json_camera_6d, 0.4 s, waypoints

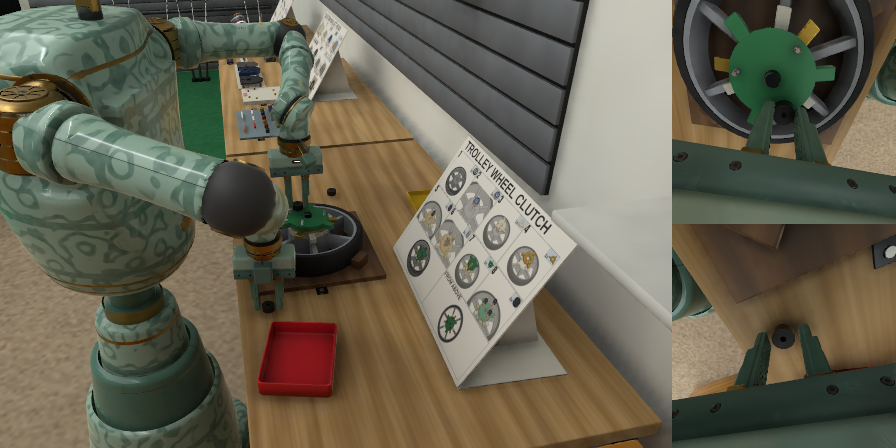R -131 151 1055, 1 86 52, 100 -2 3, 32. L -85 -50 1208, 1 86 51, -99 10 -14, 22. Base. Camera 679, -1 -86 -51
{"right": {"position": [-0.131, 0.151, 1.055], "rotation": [-0.035, -0.516, 0.856, 0.999, -0.024, 0.026], "gripper": 0.032}, "left": {"position": [-0.085, -0.050, 1.208], "rotation": [0.166, 0.503, -0.848, -0.986, 0.096, -0.136], "gripper": 0.022}, "base": [0.000, 0.000, 0.000]}

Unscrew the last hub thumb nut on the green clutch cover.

{"right": {"position": [-0.131, 0.151, 1.055], "rotation": [-0.035, -0.516, 0.856, 0.999, -0.024, 0.026], "gripper": 0.032}, "left": {"position": [-0.085, -0.051, 1.207], "rotation": [0.708, 0.354, -0.611, -0.706, 0.371, -0.603], "gripper": 0.000}, "base": [0.000, 0.000, 0.000]}
